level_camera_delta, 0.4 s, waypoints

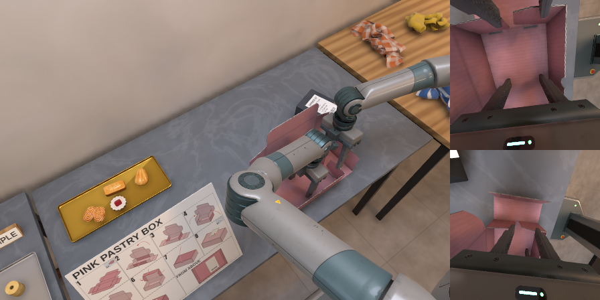R 356 978 613, 2 99 -16, 57 -14 -81, 55. L 246 1043 546, 0 100 0, 58 0 -82, 77. Base. Camera 1057, -2 83 56, 100 2 0

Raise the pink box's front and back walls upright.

R496511507502500501489 L500510499500500500501 B500500500
